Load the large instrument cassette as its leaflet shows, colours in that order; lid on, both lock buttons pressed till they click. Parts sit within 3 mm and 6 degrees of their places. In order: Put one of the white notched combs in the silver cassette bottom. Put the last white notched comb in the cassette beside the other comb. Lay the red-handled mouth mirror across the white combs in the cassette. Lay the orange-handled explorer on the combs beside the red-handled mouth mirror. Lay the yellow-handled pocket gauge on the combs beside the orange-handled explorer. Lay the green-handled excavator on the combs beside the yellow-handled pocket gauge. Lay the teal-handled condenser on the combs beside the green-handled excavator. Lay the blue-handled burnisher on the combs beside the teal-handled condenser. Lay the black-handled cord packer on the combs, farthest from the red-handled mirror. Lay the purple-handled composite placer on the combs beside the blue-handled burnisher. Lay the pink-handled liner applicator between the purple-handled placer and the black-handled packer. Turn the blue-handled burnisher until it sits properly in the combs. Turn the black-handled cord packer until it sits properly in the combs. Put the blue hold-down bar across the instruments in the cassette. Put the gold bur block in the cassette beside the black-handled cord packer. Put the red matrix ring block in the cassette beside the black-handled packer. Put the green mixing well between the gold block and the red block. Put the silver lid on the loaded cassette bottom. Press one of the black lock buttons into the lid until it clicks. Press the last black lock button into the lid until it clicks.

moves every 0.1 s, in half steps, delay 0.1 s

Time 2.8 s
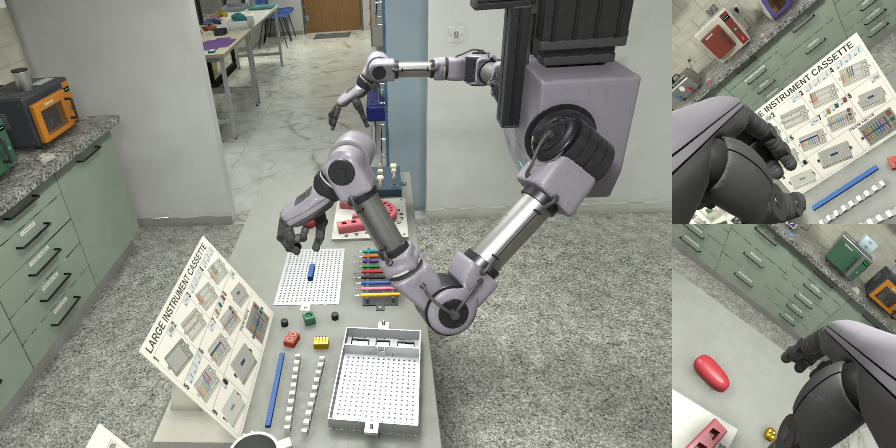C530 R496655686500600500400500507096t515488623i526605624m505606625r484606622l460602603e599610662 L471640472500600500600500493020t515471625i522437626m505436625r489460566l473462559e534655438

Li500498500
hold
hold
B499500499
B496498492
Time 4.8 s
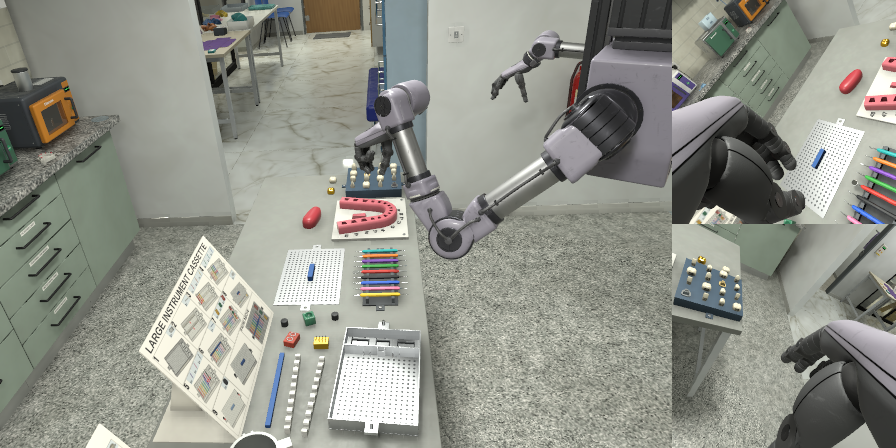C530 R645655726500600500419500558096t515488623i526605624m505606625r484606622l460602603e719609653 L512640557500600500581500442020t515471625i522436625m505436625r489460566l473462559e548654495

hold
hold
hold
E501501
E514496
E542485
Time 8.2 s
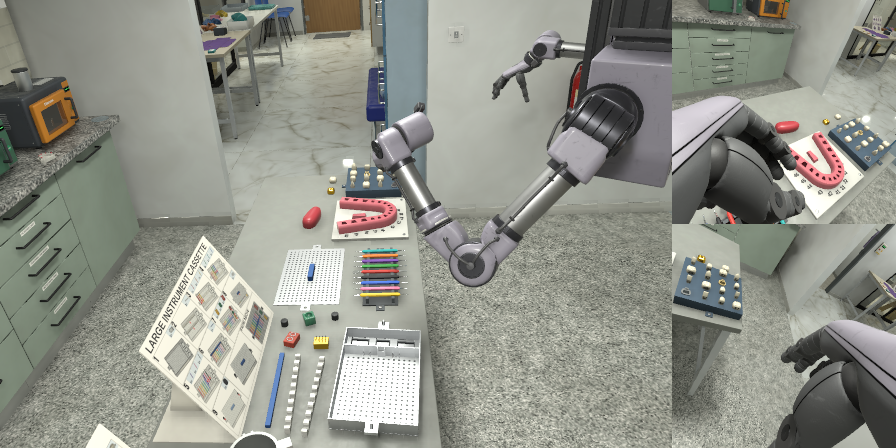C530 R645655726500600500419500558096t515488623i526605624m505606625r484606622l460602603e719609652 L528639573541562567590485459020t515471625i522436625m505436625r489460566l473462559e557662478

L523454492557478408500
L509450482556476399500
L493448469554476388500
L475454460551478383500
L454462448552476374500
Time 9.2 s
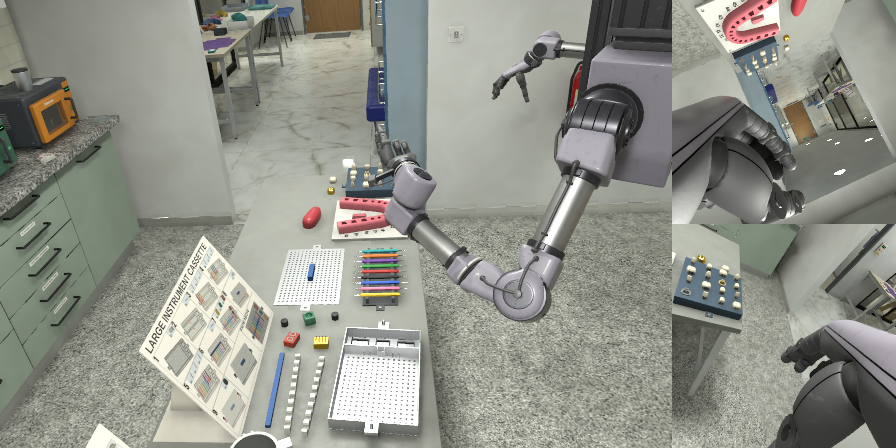C530 R645655726500600500419500558096t515488623i526605624m505606625r484606622l460602603e719609652 L512617553466435569488431429020t515471625i522436625m505436625r489460566l473462559e573662447

L410582410554468371500
L418602406554464371500
L432616403554460377500
L448626401554456382500
L468630404550452391500
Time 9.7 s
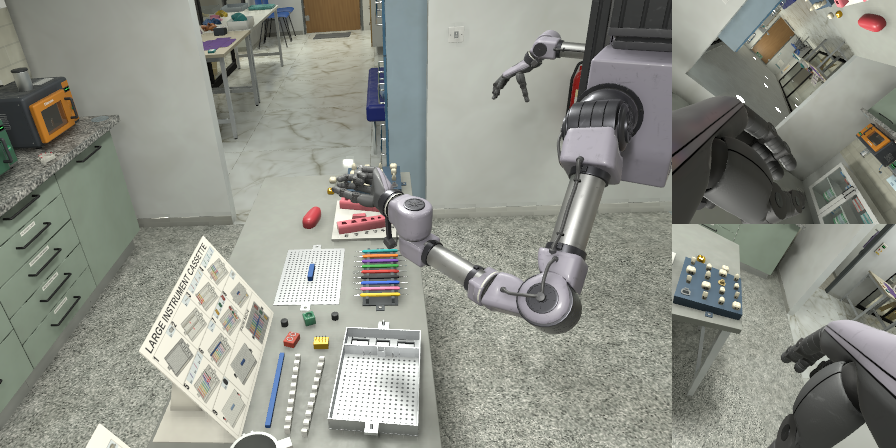C530 R644655726500600500419500558096t515488623i526605624m505606625r484606622l460602603e719609652 L487642528404498527472507404020t515471625i522436625m505436625r489460566l473462559e580656434

L483630406546448398500
L497626407542446407500
L514622409539442414500
L523614412534442423500
L532604418529442430500
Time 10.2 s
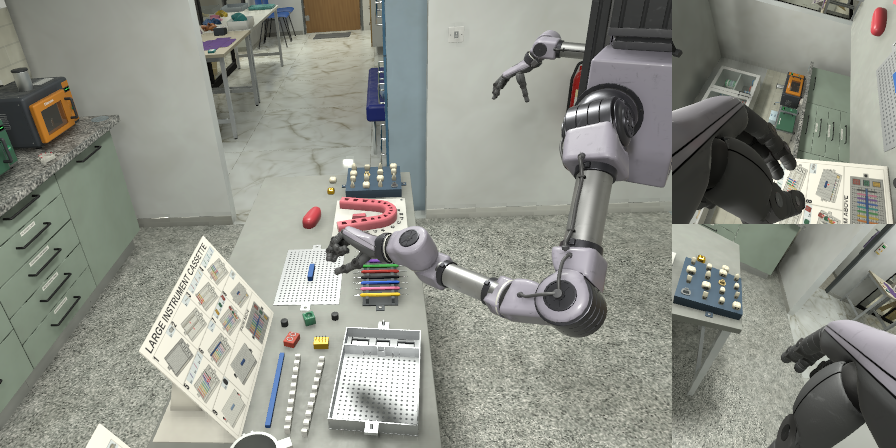C530 R645655726500600500419500558096t515488623i526605624m505606625r484606622l460602603e719609652 L484679503431572502541542419020t515471625i522436625m505436625r489460566l473462559e584649425

L535590426522444438500
L538578433516448446500
L540568440513452454500
L540556447510458463500
L534544455507464471500
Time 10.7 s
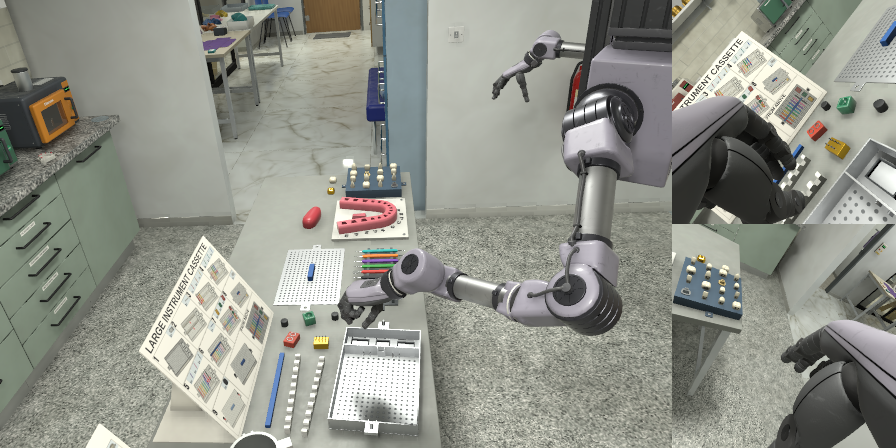C530 R645655726500600500419500558096t515488623i526605624m505606625r484606622l460602603e719609652 L495703483479598498590519460020t515471625i522436625m505436625r489460566l473462559e586643420

L529534464505470476500
L522526472503478482500
L515516482501486487500
L508508490500492494500
hold
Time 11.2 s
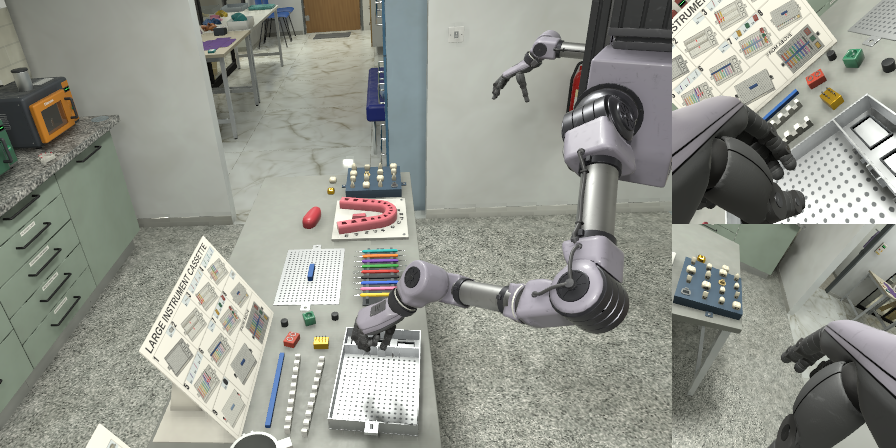C530 R645655726500600500419500558096t515488623i526605624m505606625r484606622l460602603e719610652 L503712475499600500599501484020t515471625i522436625m505436625r489460566l473462559e586639417

hold
hold
hold
L480504497
L459508491
L434514483
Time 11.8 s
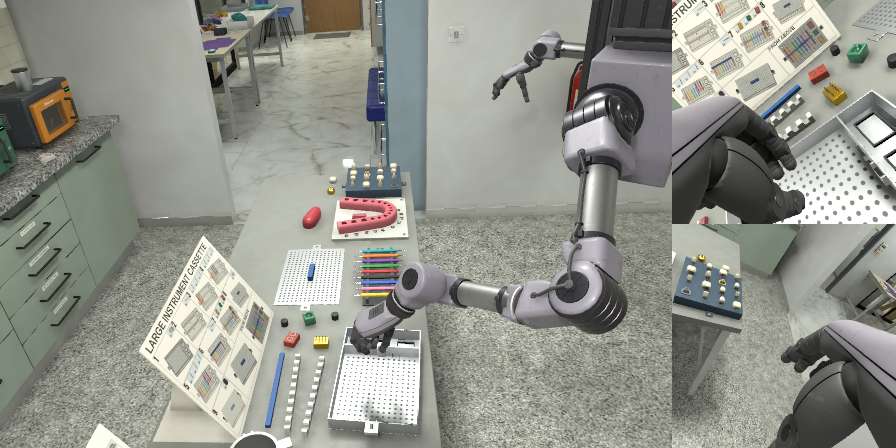C530 R645655726500600500419500558096t515488623i526605624m505606625r484606622l460602603e719609652 L501713474500600500599500485020t515471625i522436625m505436625r489460566l473462559e586640418

L415518476498500499500
L402520475
L397522473
L401526473
L411530476
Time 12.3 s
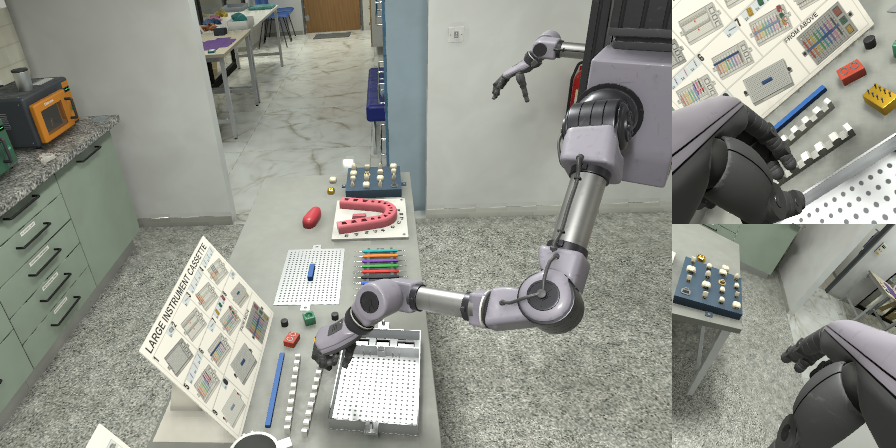C530 R645655726500600500419500558096t515488623i526605624m505606625r484606622l460602603e719609652 L478718467501600500599499485020t515471625i522436625m505436625r489460566l473462559e578653432

L441536486
L472540494
L491530496
hold
hold
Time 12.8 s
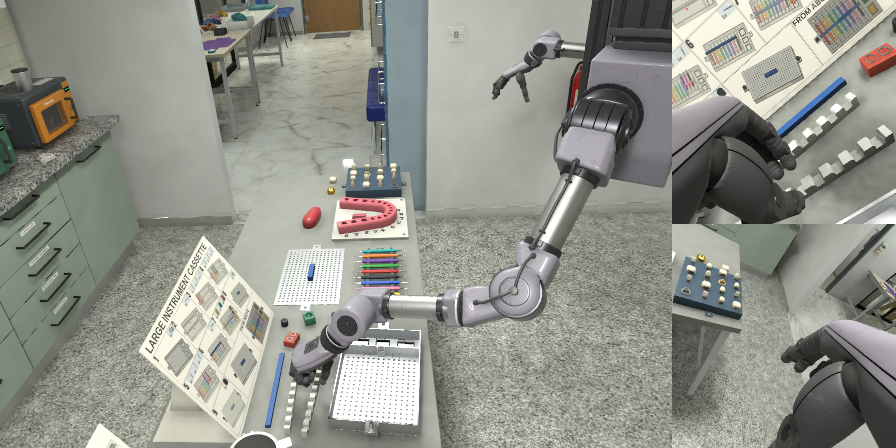C530 R645655726500600500419500558096t515488623i526605624m505606625r484606622l460602603e719610652 L467726465501600500599499485020t515471625i522436625m505436625r489460566l473462559e569660447

hold
L501508503
L501516503
L501520503
L500518500
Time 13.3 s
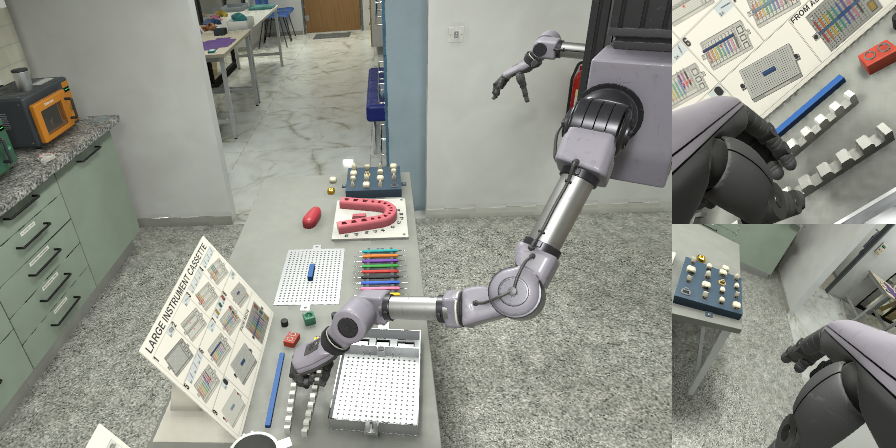C530 R645655726500600500419500558096t515488623i526605624m505606625r484606622l460602603e719610652 L467728465500600500599500485020t515471625i522436625m505436625r489460566l473462559e569661448

L500514500
L501514498
L500514500
L500514500
L500514500
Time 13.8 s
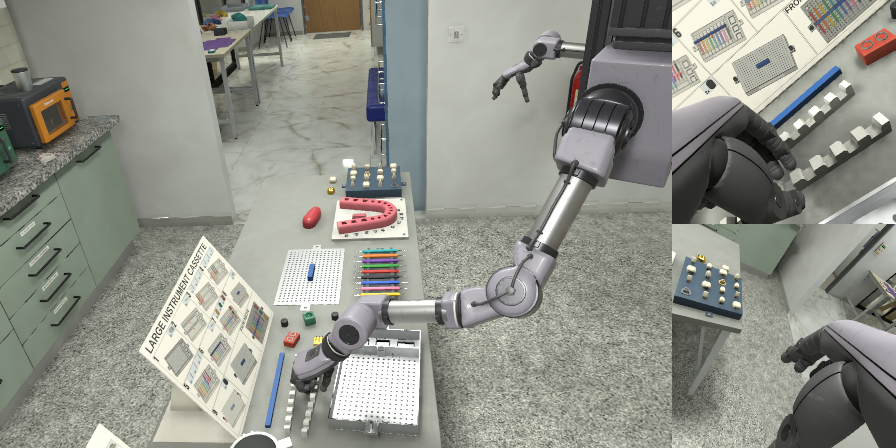C530 R645655726500600500419500558096t515488623i526605624m505606625r484606622l460602603e719610652 L467732465500600500599500485020t515471625i522436625m505436625r489460566l473462559e569662451

L500514500
L500514500
L500514500
hold
hold
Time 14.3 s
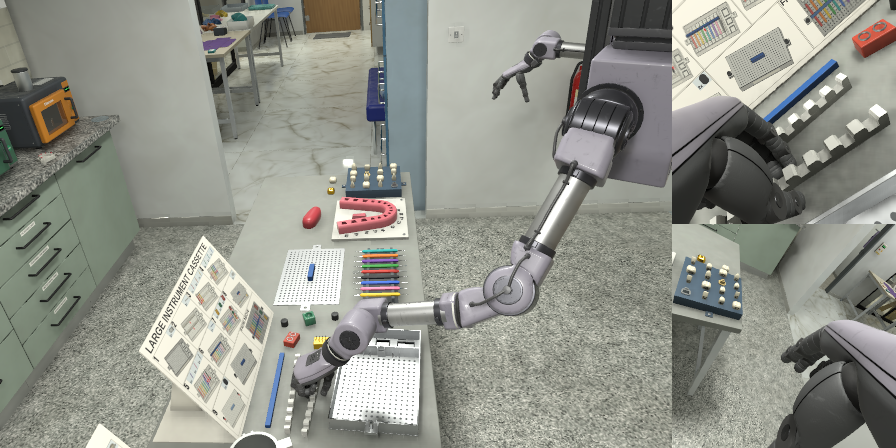C530 R645655726500600500419500558096t515488623i526605624m505606625r484606622l460602603e719609652 L467735465500600500599500485020t515472625i522436625m505436625r489460566l473462559e568663454

hold
L502502501t500498499
L502498501t500496500i500502500m500502500
L502496501t500494500i500505500m500505500
Lm500505500
Lt500495500i500505500m500506500
Lt500495500i500505500m500506500
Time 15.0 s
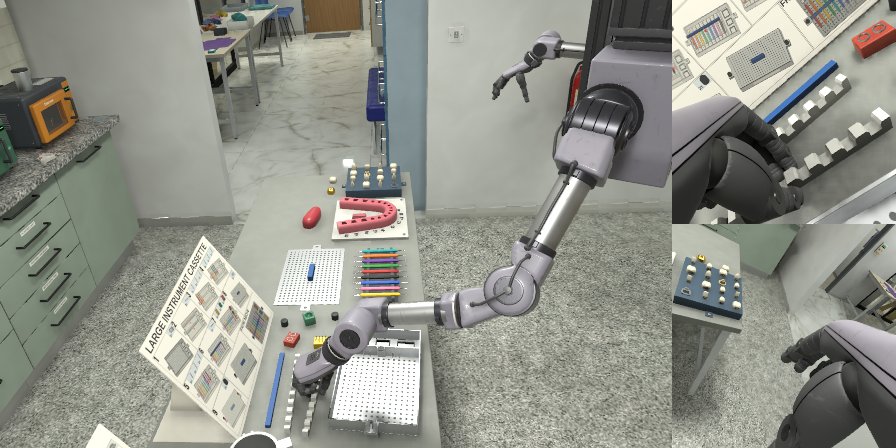C530 R645655726500600500419500558096t515488623i526605624m505606625r484606622l460602603e719610652 L467734465500600500599500485012t515466625i522440625m505440626r489460566l473462559e569663453

Lt500499500i499505500m500500499
Lt500494498i500502499m500503498
Lt501487496i500504498m500505497r500500498l500500498
Lt502481493i499507497m500508497r500500497
Lt502481493i499508496m500509496l500500497
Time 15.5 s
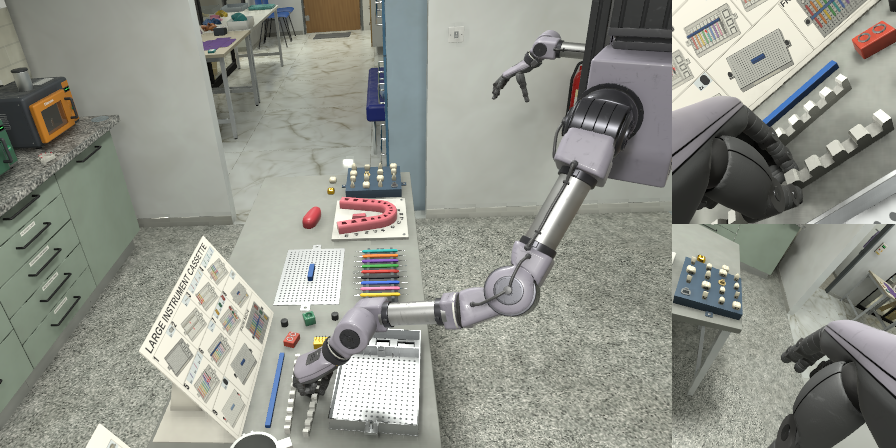C530 R645655726500600500419500558096t515488623i526605624m505606625r484606622l460602603e719609652 L467734465500600500599500485008t515465625i521442626m505442625r489460566l473462559e569663453

Li499509496r500500497
Lr500500497l500500498
Lt502483494i499510497l500500498
Lr500500497l500500498
hold
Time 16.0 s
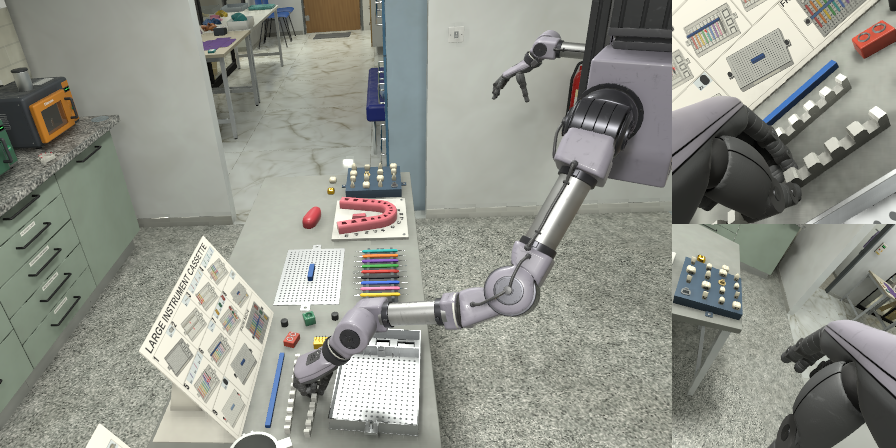C530 R645655726500600500419500558096t515488623i526605624m505606625r484606622l460602603e719609652 L467734465500600500599500485007t515463624i521441625m505442625r489460561l473462555e569663453

L500498500r500499497l500499498
L500486500
L500468500
L498448499r500499499l500499498
L505436498
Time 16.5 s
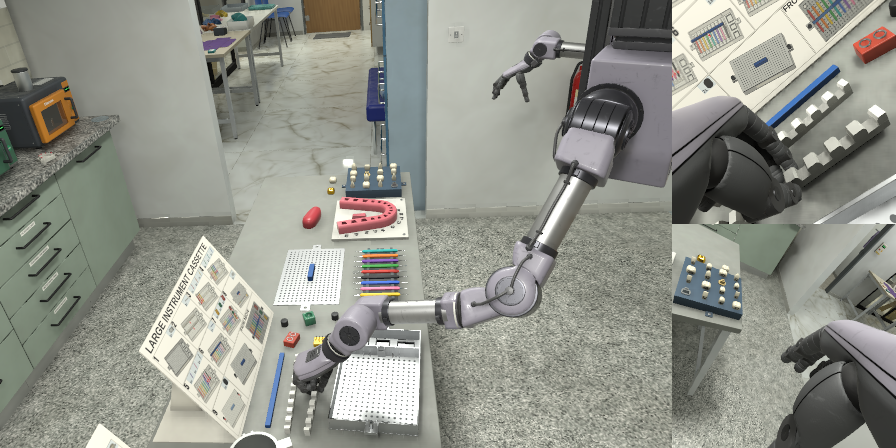C530 R645655726500600500419500558096t515488623i526605624m505606625r484606622l460602603e719609652 L467731465500600500599500485007t515464624i521442625m505442625r488459557l473461553e569662451

L542444497
L584464498497500501500r500499499l500499499
L618486500496500500500
L628496502
L628502502498500499500
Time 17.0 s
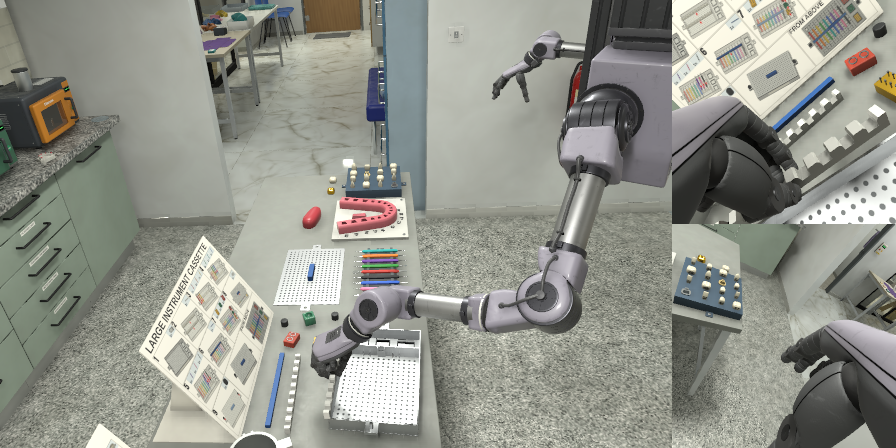C530 R645655726500600500419500558096t515488623i526605624m505606625r484606622l460602603e719609652 L482720465499600497599501485007t515464624i521442625m505442625r488457556l472460551e580653431

L626502501
L604502502498502499500
L577502500
L540502501
L515502499
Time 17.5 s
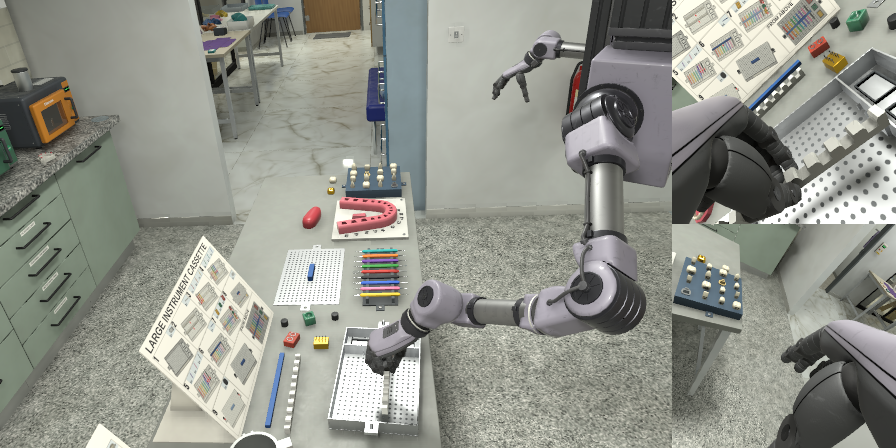C530 R645655726500600500419500558096t515488623i526605624m505606625r484606622l460602603e719609652 L510720465498600495599501485007t515464624i521442625m505442625r488457556l472460551e592638415

hold
hold
hold
hold
L499500497
hold
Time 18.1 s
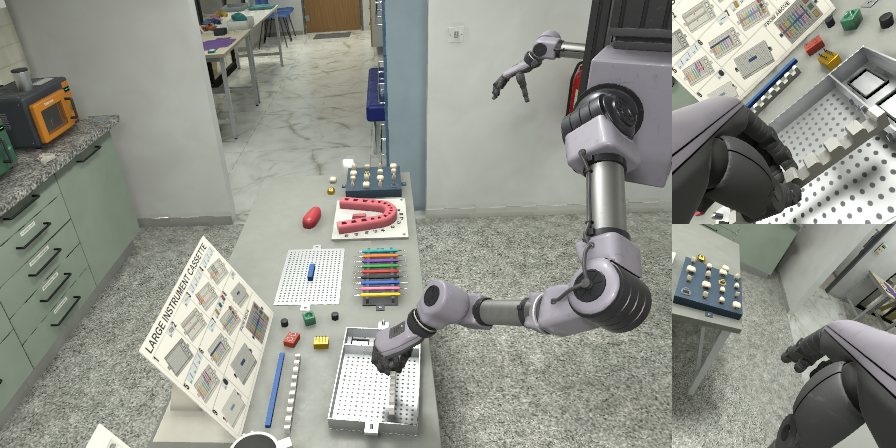C530 R645655726500600500419500558096t515488623i526605624m505606625r484606622l460602603e719610652 L512720465499600495599500485007t515464624i521442625m505442625r488457556l472460551e592637414

hold
hold
L500508500497500501500
L499514502497502503500
L500518504498504506500
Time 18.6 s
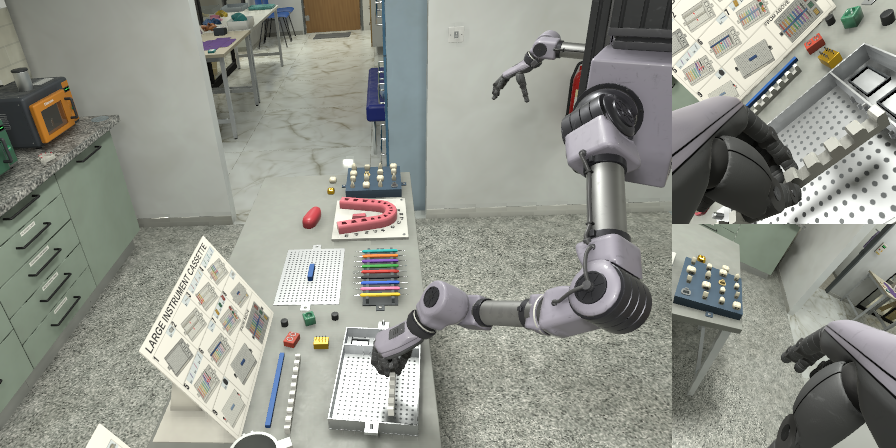C530 R644655726500600500419500558096t515488623i526605624m505606625r484606622l460602603e719609652 L512721465498600494599501485007t515464624i521442625m505442625r488457556l472460551e593638414

L499518502498504506500
L500518500499502504500
L499516502
L501512503
L502508505
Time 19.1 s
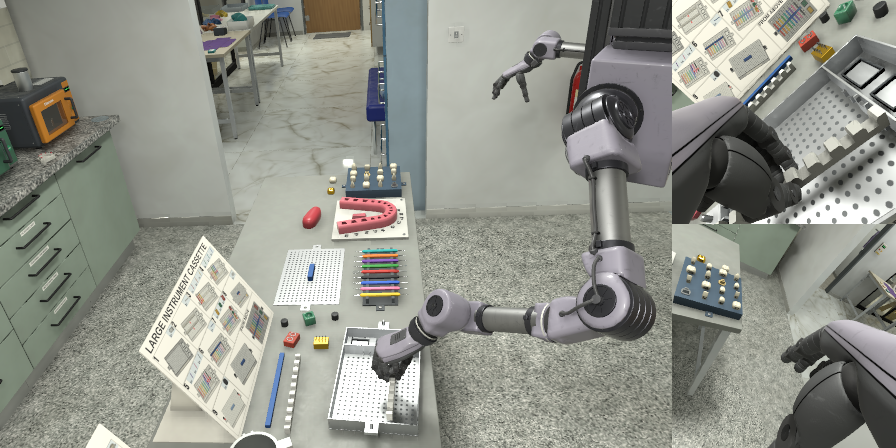C530 R645655726500600500419500558096t515488623i526605624m505606625r484606622l460602603e719609652 L511726465495600493598503482007t515464624i521442625m505442625r488457556l472460551e598647419

L501508503504500500500
L500510500509500499500t503483494i499511496m500508497
L499516497507500498500
L499520497504500500500
L500516500
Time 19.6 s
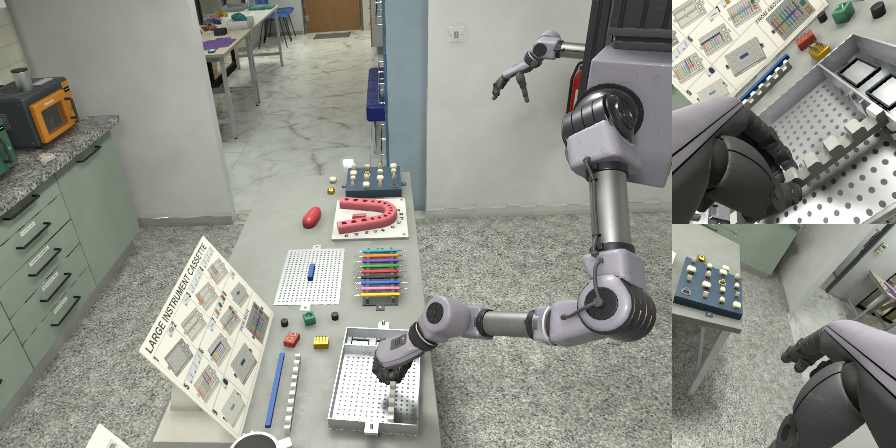C530 R645655726500600500419500558096t515488623i526605624m505606625r484606622l460602603e719609652 L512729466496600497598504482007t515464624i521442625m505442625r488457556l472460551e600649420

hold
L500500500
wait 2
L500500500497502501500
L500502500497504503500
L500508500497504501500
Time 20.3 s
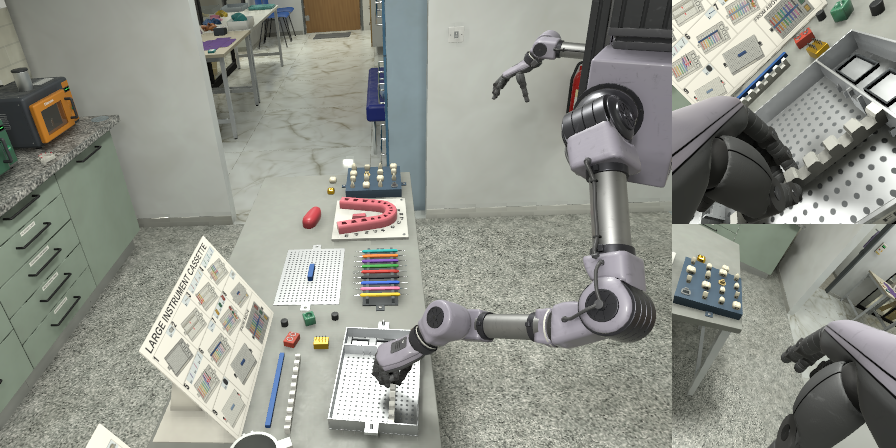C530 R645655726500600500419500558096t515488623i526605624m505606625r484606622l460602603e719610652 L511730465495600497598504482007t515464624i521442625m505443626r488457556l472460551e601650421

L500512500
L500514500
L500514500
L500510500
hold
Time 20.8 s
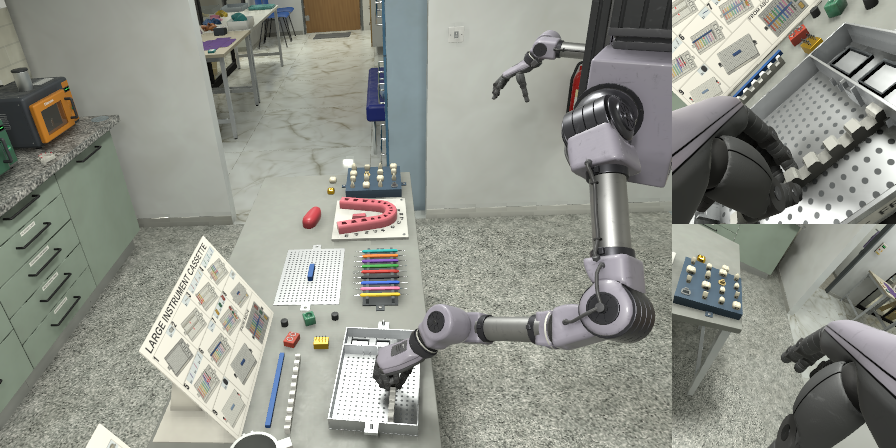C530 R645655726500600500419500558096t515488623i526605624m505606625r484606622l460602603e719610652 L512733465495600496598504480007t515464624i521442625m505443626r488457556l472460551e602654424

hold
Lt501487496i499508497m500506498
Lt500496499i500503499m500502499
Lt500501500i500499500m500499500
hold
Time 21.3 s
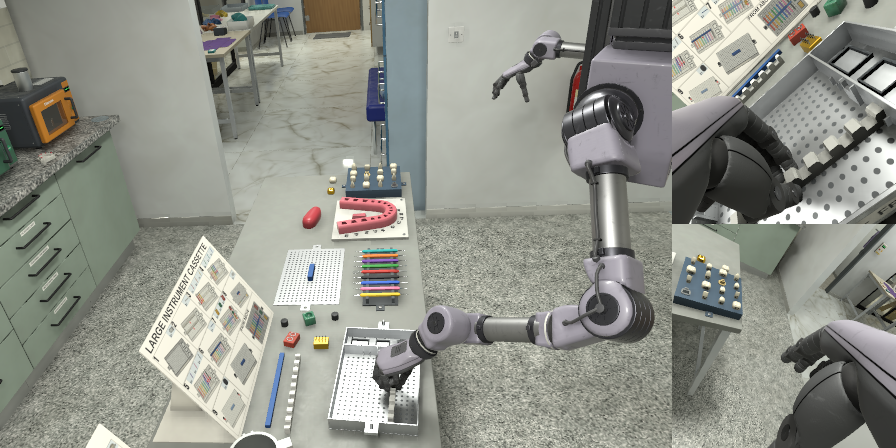C530 R645655726500600500419500558096t515488623i526605624m505606625r484606622l460602603e719609652 L511734465495600496598504480009t515465625i521441626m505442626r488457556l472460551e602654424

Li500499500m500499500
Lt500501500i500499500m500499500
Lt500503500i500497500m500497500
Lt500505500i500496500m500495500r500501503l500501502
Lt500504500r500502506l501502505
Lt500502500i500499500m500498500r500503507l501502506
Lr500501506l500502505
